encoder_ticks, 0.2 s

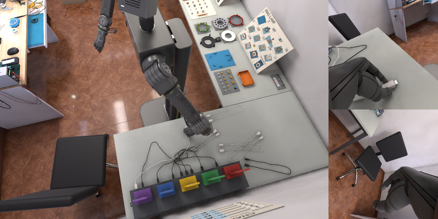R joints 2 101 -55 128 144 7 -114, 336 -340 1040, 39 -18 -90, 42 91 0, 15, tips 13 20 105, 13 59 105, 6 37 62, -8 34 55, -18 33 50. L joints -41 52 -69 63 63 59 11, -78 343 793, -1 -34 -94, -100 2 0, 3, tips 13 -27 104, 14 -48 106, 6 -37 59, -8 -34 53, -18 -33 47. Torso joints 930. Base. Camera 187 657 2103, -11 -36 -93, -95 32 -1
2072,3201,1426,3506,3687,2123,750,15,13,20,105,13,59,105,6,37,62,-8,34,55,-18,33,50,1586,2640,1263,2766,2765,2719,2168,3,13,-27,104,14,-48,106,6,-37,59,-8,-34,53,-18,-33,47,930,0,0,2048

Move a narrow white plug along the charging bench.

2072,3201,1425,3506,3687,2123,750,15,13,20,105,13,59,105,6,36,61,-8,34,55,-18,33,49,1586,2640,1263,2766,2765,2719,2168,0,13,-32,103,14,-42,104,6,-37,57,-8,-34,51,-18,-33,47,929,0,0,2048
